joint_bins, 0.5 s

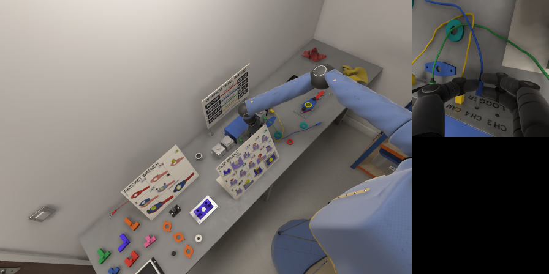R joints 84 6 -120 72 -76 -4 51, 817 -55 843, 1 -31 -95, -29 91 -30, 3, tips 0 -14 158, 15 10 159, -15 13 160. Torso joints 871. Base. Camera 139 513 2245, 51 -14 -85, -47 -87 -14

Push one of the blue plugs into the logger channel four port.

127 127 128 124 129 129 126 0 128 128 128 128 128 128 128 128 128 128 128 128 128
